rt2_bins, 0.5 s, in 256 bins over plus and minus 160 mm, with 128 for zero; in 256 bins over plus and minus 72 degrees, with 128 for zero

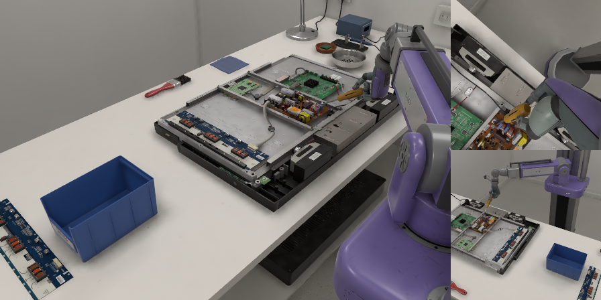R 466 -468 972, 81 0 -59, -59 0 -81, 2, tips 16 31 121, 16 64 122, 7 32 70, -8 29 65, -17 31 57. Camera -45 626 1596, 57 -56 -59, -71 -70 -2

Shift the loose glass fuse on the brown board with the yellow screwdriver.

0 130 127 128 128 128 128 255 128 128 128 128 128 128 128 128 128 128 128 128 128 128 128
